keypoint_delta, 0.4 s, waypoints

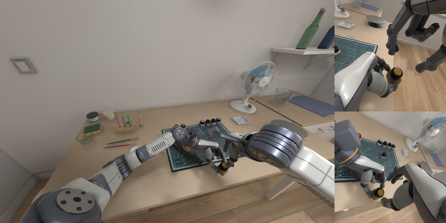R 222 361 244, -1 100 2, 38 -2 92, 46, tips 15 16 125, 24 77 126, 6 77 126, -10 40 66, -21 39 59. L 219 443 253, 41 63 -66, -84 -1 -54, 16, tips 14 -25 124, 15 -68 125, 7 -45 62, -10 -43 56, -22 -42 51. Camera 543, 0 56 83, 100 0 0

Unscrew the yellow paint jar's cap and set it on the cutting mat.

R500500500498500496502500504t501500500i500500500m500499500r500500500l500500499 L500500500513500508487500492t504462484i508537483m500500500r500500500l501501501
